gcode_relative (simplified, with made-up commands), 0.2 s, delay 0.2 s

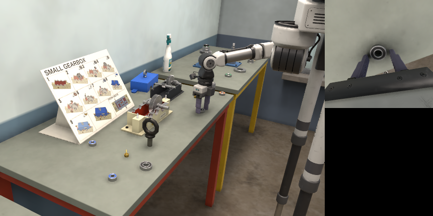R 536 -215 18, 0 0 -100, -41 -91 0, 54. Base. Camera 360 1086 569, 25 -88 -40, -96 -29 5

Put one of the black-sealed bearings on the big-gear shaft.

G91 G1 X0.0 Y0.0 Z0.0 A0.0 B0.0 C0.0 S46.7
